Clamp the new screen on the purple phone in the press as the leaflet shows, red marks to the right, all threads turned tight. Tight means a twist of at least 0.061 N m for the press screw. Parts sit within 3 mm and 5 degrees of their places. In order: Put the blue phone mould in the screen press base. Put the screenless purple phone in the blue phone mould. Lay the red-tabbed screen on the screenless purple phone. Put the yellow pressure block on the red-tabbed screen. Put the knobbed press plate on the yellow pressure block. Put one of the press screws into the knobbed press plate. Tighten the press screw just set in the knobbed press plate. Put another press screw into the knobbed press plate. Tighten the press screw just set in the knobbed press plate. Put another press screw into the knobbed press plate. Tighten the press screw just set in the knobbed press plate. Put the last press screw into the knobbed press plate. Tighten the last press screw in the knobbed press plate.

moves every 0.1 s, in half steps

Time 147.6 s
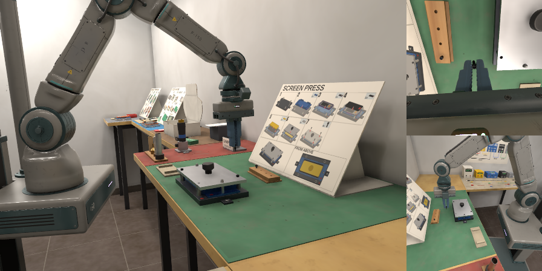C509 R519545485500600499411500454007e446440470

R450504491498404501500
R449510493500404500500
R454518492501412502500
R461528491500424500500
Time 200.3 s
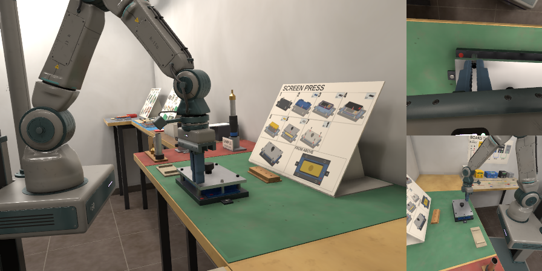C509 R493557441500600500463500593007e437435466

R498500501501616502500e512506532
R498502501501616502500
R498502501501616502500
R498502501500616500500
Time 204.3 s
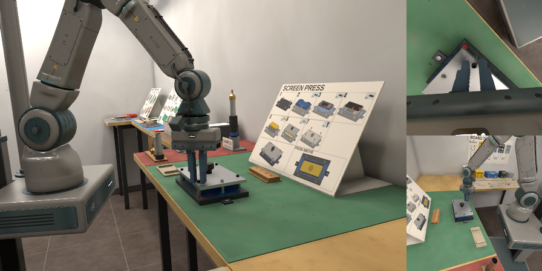C509 R493558441499600500403499525014e436434461

R500500500500384500500
R500500500502384499500e496498483
R500500500502386499500
R500500500500400500500
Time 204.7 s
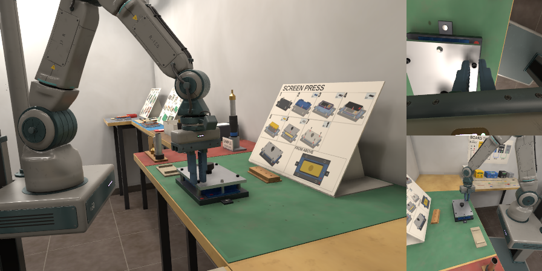C509 R493558441499600500418499443014e436434457

R500498497500418500500
R500500500500452500500
hold
R500500500500498500500
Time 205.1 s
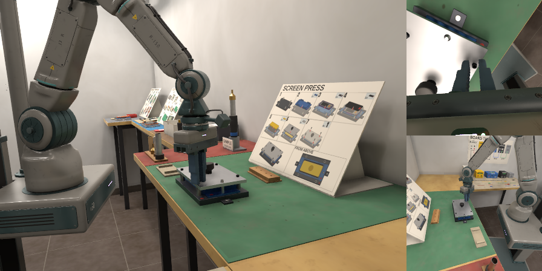C509 R493558441499600500438499422014e435434455

hold
hold
R500500500500534500486
R500500500500572500500
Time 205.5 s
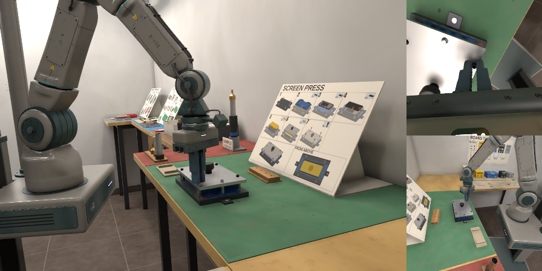C509 R493558441499600500425499434007e435434455

R500500500500596500500
R500500500500608500500
R500500500500614500500
R500500500500616500500
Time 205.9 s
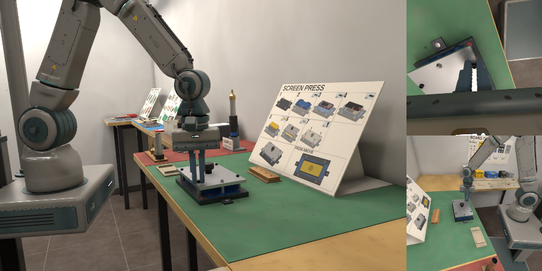C509 R493558441500600500400500509007e436434459

R500500500500616500500
R500500500500616500500e508504530
R500500500498616501500
R500500500500616503500
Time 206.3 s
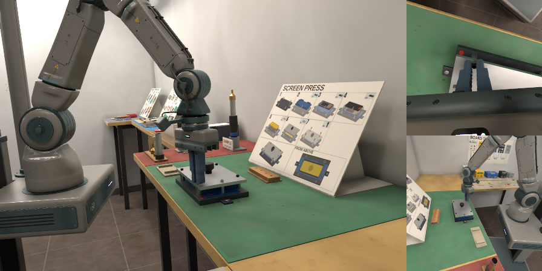C509 R493558441499600500444500583007e437435465

R500500500501616502500
R500500500500616500500
R500500500500616500500
R500502500500616500500e509508535
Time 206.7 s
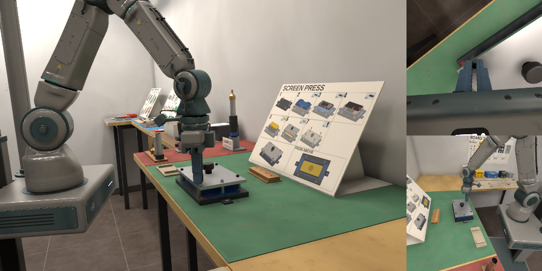C509 R493558441500600500528500596007e439436470

R498502501500616500500
R498502501500616500500
R498502501501616502500
R498502501501616502500
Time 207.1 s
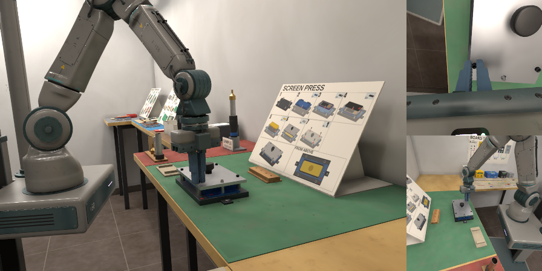C509 R493558441500600500587500550007e441438478

R500502500501614502500e518518545
R500502500500614503500
R498502501498616501500
R498502501500616500500
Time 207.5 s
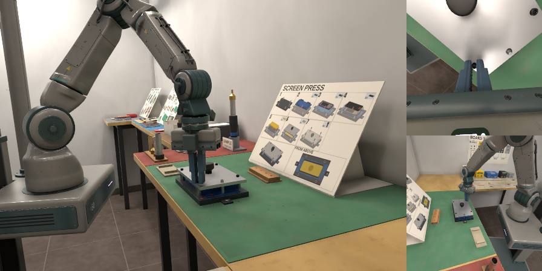C509 R493557441499600500594501465007e444442488

R498502501500616500500
R498502501500614503500
R498502501500602503500e522536550
R500502500500582500500
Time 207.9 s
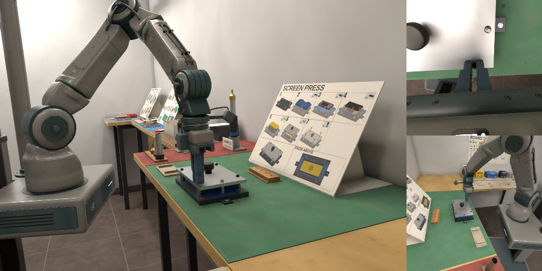C509 R493557441499600500530500405007e448448498

R500502500500548500500
hold
hold
hold
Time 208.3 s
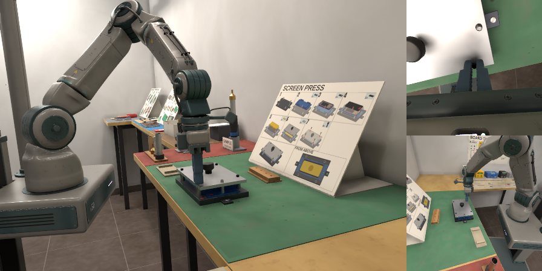C509 R493557441500600500517500401007e449450500

R498502501500466500510
R498502501500428500507
R498502501500404500500
R498502501500390500500
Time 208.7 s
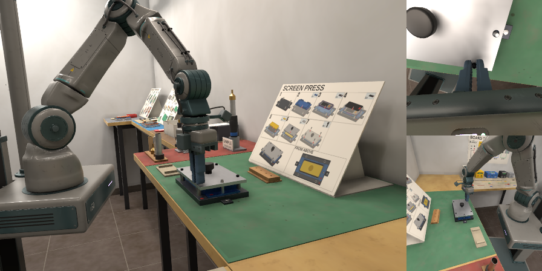C509 R493558441499600500565500424014e447446495

R498502501500382500500e484474453
R500500500502382499500
R500500500500384500500
R502500499500384500500
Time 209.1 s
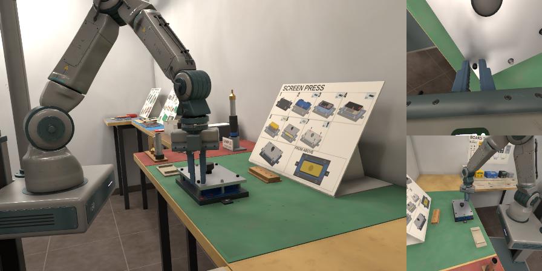C509 R493558441500600500600500492014e443440485

R502498499500384500500
R500498500500384500500
R500498500502384499500
R500500500502384499500
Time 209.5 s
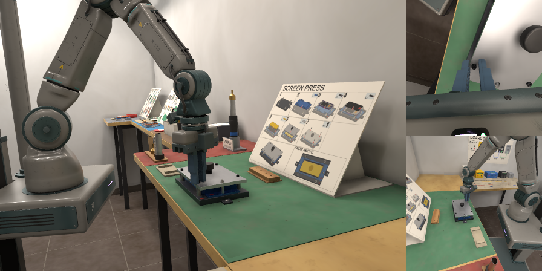C509 R493558441500600500570500572014e440437475

R502500499500384500500e493494474
R500500500500384500500
R498500501500384500500
R499498498500386500500
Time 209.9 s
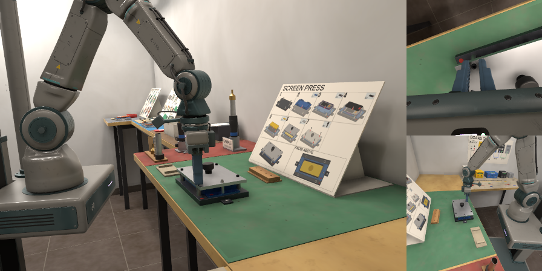C509 R493558441499600500478500598014e438436469

R500498500499386498500
R501500502499384498500
R500500500500384500500
R500500500500384500500
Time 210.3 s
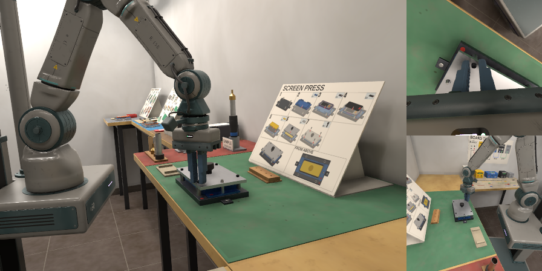C509 R493558441499600500411500546014e437435463

R499500498500384500500
R500500500500384500500
R502500499500384500500e496498483
R500498500502386499500
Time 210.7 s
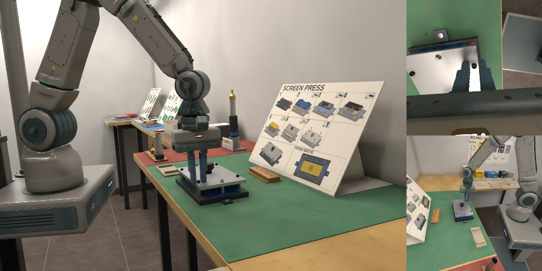C509 R493558441499600500404499471014e436434458

R500498500502398499500
R499500498500418500500
R500502500500452500500
hold
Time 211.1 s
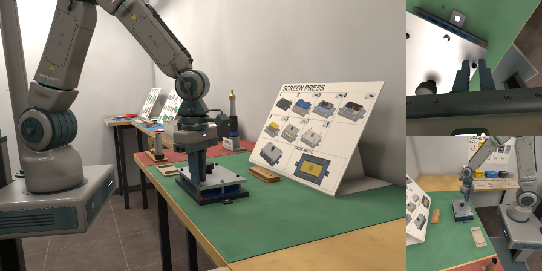C509 R493558441499600500438500422014e435434454

hold
hold
R500498500500534500486
R500498500500570500500
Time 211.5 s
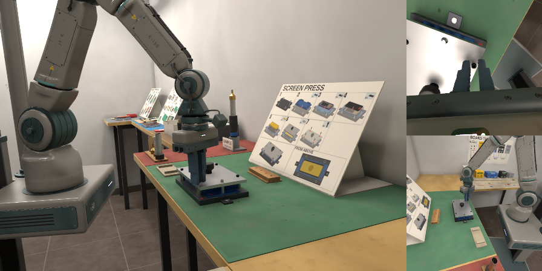C509 R493558441500600500430500428012e435434455

R500500500500596500500
R500500500500610500500
R500500500500616500500
R500500500501616502500e509502529
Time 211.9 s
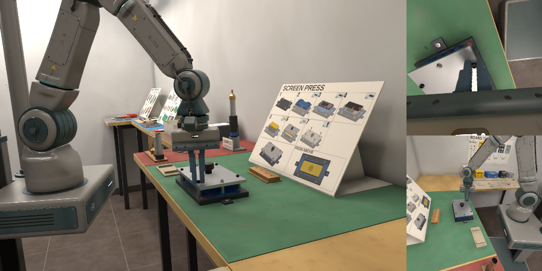C509 R493558441500600500400500510007e435434459

R500500500501616502500
R500500500500616503500
R500500500498616501500
R500500500500616500500
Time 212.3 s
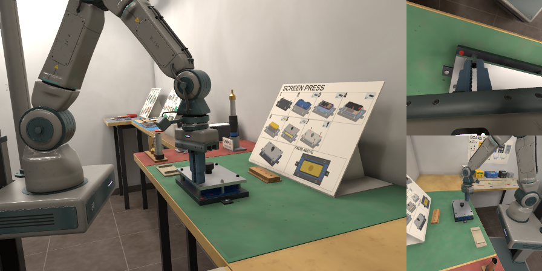C509 R493558441500600500444500583007e437435465

R500500500500616500500
R498502501501614502500
R498502501501614502500e510508533
R498502501501616502500
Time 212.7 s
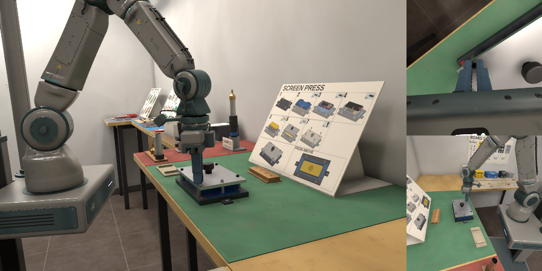C509 R493558441500600500527500596007e439436471

R498502501500616503500
R498502501500616503500
R498502501500616500500
R498502501500616500500
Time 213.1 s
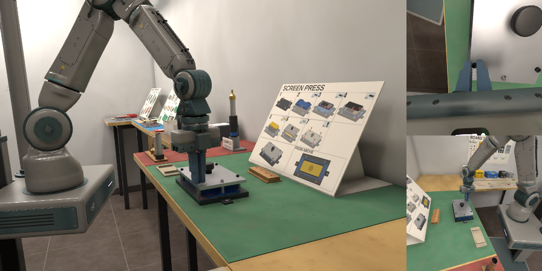C509 R493557441500600500587500550007e441438478

R498502501500616500500e515518545
R498502501501616502500
R498502501501616502500
R498502501500616503500
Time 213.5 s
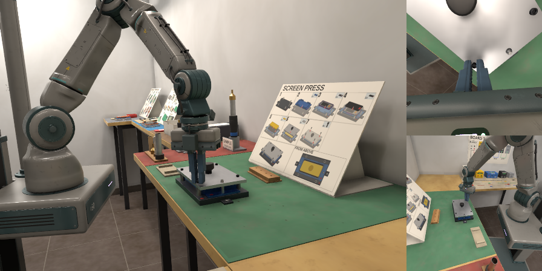C509 R493557441500600500589500455007e444442487

R498502501500616503500
R498502501498612501500e522534553
R498502501500600500500
R500502500500582500500
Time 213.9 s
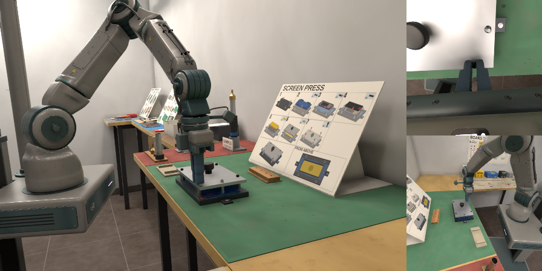C509 R493557441500600500531500405007e448448498

R500502500500548500500
hold
R498502501500502500500
hold
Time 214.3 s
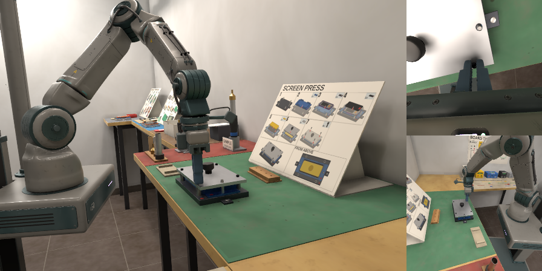C509 R493557441500600500517500401007e449450500

R498502501501494502510
R498502501501466502506
R500502500500434500500
R502500499500406500500
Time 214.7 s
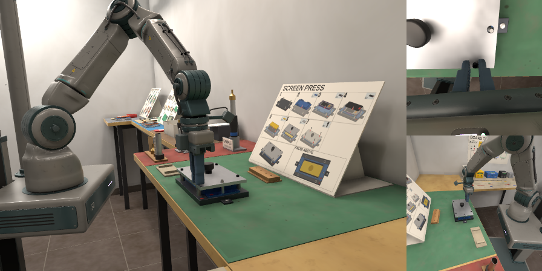C509 R493558441499600500549501413013e448448497

R502500499500390500500e485474458
R502500499500386497500
R500500500502384499500
R500500500500384500500
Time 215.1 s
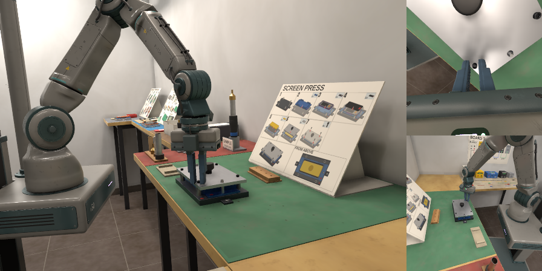C509 R493558441499600500598501481013e444442487

R500498500500384500500
R500498500500384500500
R500500500500384500500
R500500500502384499500e490488467
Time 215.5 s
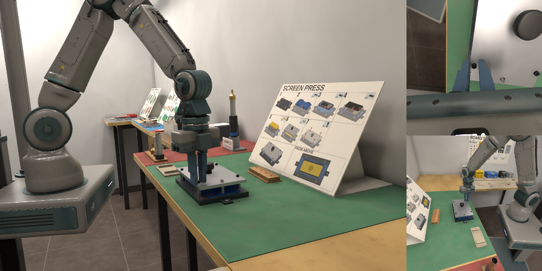C509 R493558441499600500577501564013e441438477

R500500500502384499500
R500500500500384500500
R500498500500384500500
R500498500500384500500
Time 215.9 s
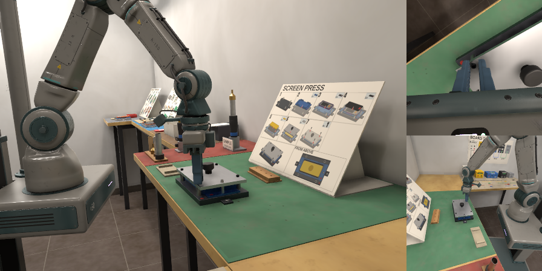C509 R493558441499600500511500599013e439436470

R500500500499386498500
R500500500502386499500
R500500500500384500500
R499500498500384500500
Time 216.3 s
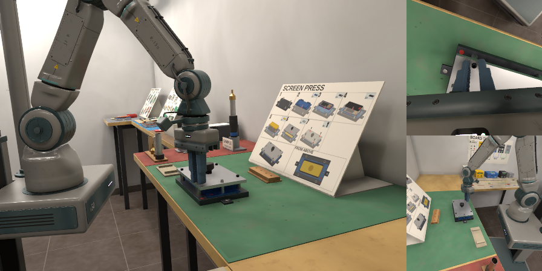C509 R493558441499600500423500564013e437435464

R500500500500384500500
R500498500502384499500e496498483
R500498500502384499500
R500500500499384498500
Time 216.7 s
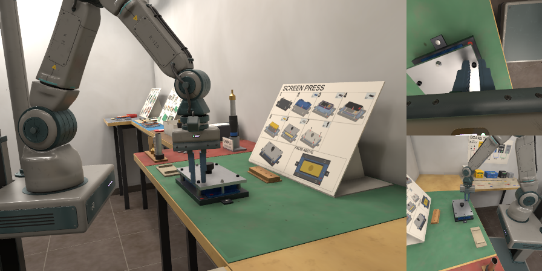C509 R493557441499600500400499493013e436434459

R500500500499386498500
R500500500500400500500
R500500500500418500500
R500500500500452500500
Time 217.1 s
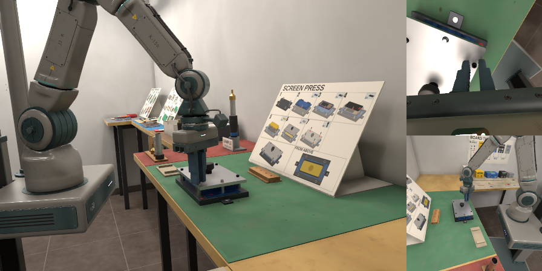C509 R493558441499600500436499423013e435434455

R500500500500484500500
hold
hold
R500500500500534500487
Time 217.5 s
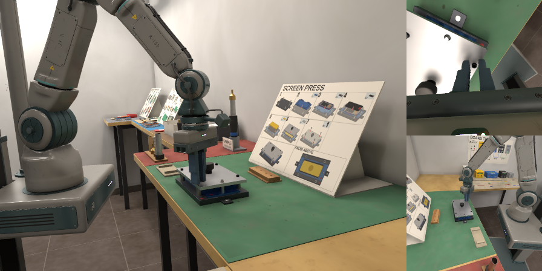C509 R493558441499600500435499424012e435434455

R500500500500570500500
R500500500500596500500
R500500500500610500500
R500500500500614500500
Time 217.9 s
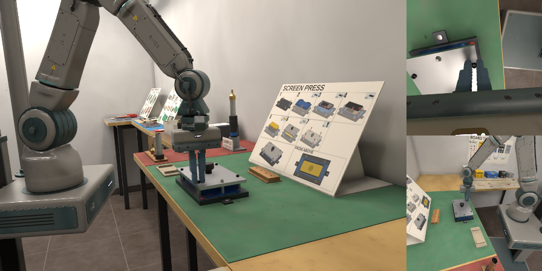C509 R493558441499600500403499477007e436434458

R500500500500616500500e506502529
R500500500500616500500
R500500500500616500500
R500500500501616502500
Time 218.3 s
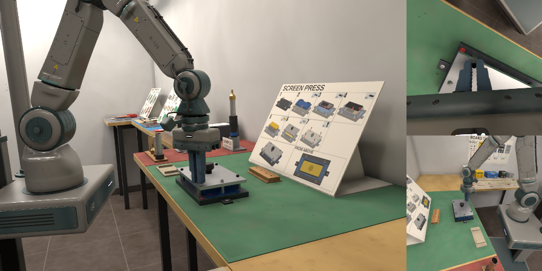C509 R493558441500600500427500568007e437435463

R500500500501616502500
R500500500500616500500
R500500500500616500500
R498500501500616500500e509508535
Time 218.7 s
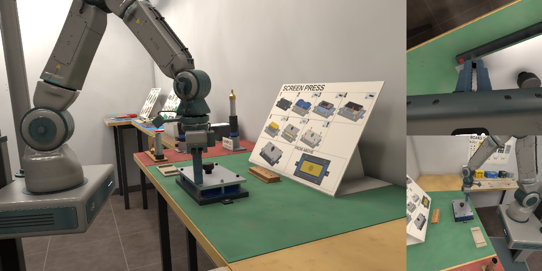C509 R493558441500600500506500600007e438435469

R498500501501616502500
R498500501501616502500
R498500501501616502500
R498500501500616503500
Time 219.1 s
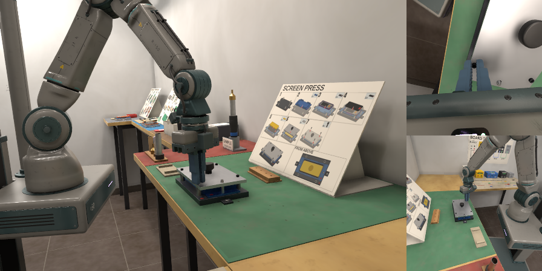C509 R493558441500600500574500567007e440437476

R498500501500614503500e515516542
R498502501500614500500
R498502501500616500500
R498502501501616502500
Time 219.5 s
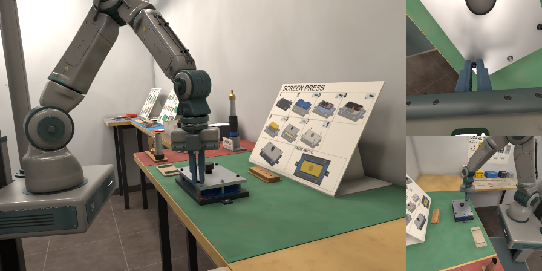C509 R493558441500600500597500476007e443440485

R498502501501616502500e520526551
R498502501498616501500
R500502500498614501500
R500502500501600502500
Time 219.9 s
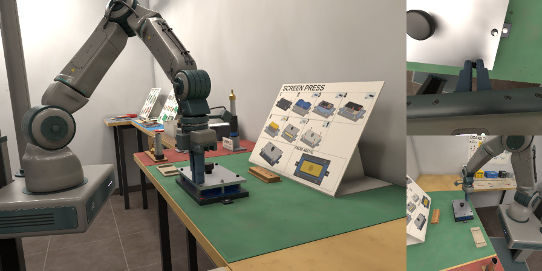C509 R493557441500600500545500411007e447446496

R500502500501582502500
R500502500500548500500
hold
R500502500500502500500
